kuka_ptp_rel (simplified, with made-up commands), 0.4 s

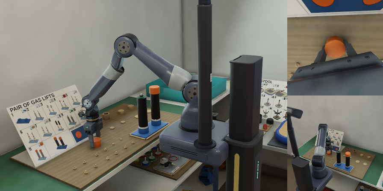R joints -23 61 76 0 43 7, 531 199 851, 0 0 -100, 27 -96 0, 55. Torso joints 586. Base. Camera -616 1249 1589, 58 -75 -31, -80 -60 -6

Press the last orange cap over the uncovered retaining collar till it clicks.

PTP_REL {A1 0.74, A2 -6.73, A3 2.82, A4 0.03, A5 4.06, A6 0.24}
GRIP(46.0)
